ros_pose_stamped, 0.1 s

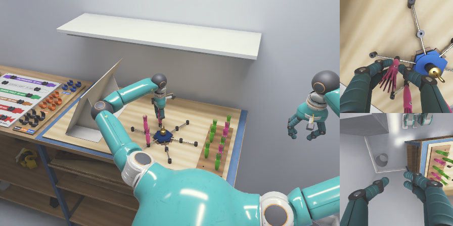R 358 -272 330, 16 1 -99, 0 100 1, 31, tips 0 -25 145, 12 24 147, -12 23 147. L 552 359 84, 12 5 -99, -76 -64 -13, 9, tips 0 11 144, 12 -15 146, -12 -16 146. Base. Camera -486 -124 975, 74 30 -60, 38 -92 0
right_pose: {position: {x: 0.3579, y: -0.2724, z: 0.3297}, orientation: {x: 0.000, y: 0.997, z: 0.003, w: 0.080}}
right_gripper: {position: 0.0312}
right_thumb: {thumb_x: 0.0000, thumb_y: -0.0247, thumb_z: 0.1454}
right_index: {index_x: 0.0115, index_y: 0.0237, index_z: 0.1469}
right_middle: {middle_x: -0.0115, middle_y: 0.0234, middle_z: 0.1469}
left_pose: {position: {x: 0.5523, y: 0.3595, z: 0.0844}, orientation: {x: -0.903, y: 0.424, z: -0.044, w: 0.050}}
left_gripper: {position: 0.0092}
left_thumb: {thumb_x: 0.0000, thumb_y: 0.0109, thumb_z: 0.1437}
left_index: {index_x: 0.0115, index_y: -0.0152, index_z: 0.1455}
left_middle: {middle_x: -0.0115, middle_y: -0.0156, middle_z: 0.1455}
base: {forward: 0.0000, left: 0.0000, turn_left: 0.000}

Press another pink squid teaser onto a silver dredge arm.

right_pose: {position: {x: 0.3581, y: -0.2723, z: 0.3295}, orientation: {x: 0.000, y: 0.997, z: 0.003, w: 0.080}}
right_gripper: {position: 0.0309}
right_thumb: {thumb_x: 0.0000, thumb_y: -0.0242, thumb_z: 0.1456}
right_index: {index_x: 0.0115, index_y: 0.0236, index_z: 0.1470}
right_middle: {middle_x: -0.0115, middle_y: 0.0234, middle_z: 0.1470}
left_pose: {position: {x: 0.5519, y: 0.3604, z: 0.0764}, orientation: {x: -0.903, y: 0.424, z: -0.044, w: 0.049}}
left_gripper: {position: 0.0002}
left_thumb: {thumb_x: 0.0000, thumb_y: -0.0222, thumb_z: 0.1217}
left_index: {index_x: 0.0115, index_y: 0.0155, index_z: 0.1287}
left_middle: {middle_x: -0.0115, middle_y: 0.0152, middle_z: 0.1288}
base: {forward: -0.0001, left: 0.0002, turn_left: 0.000}
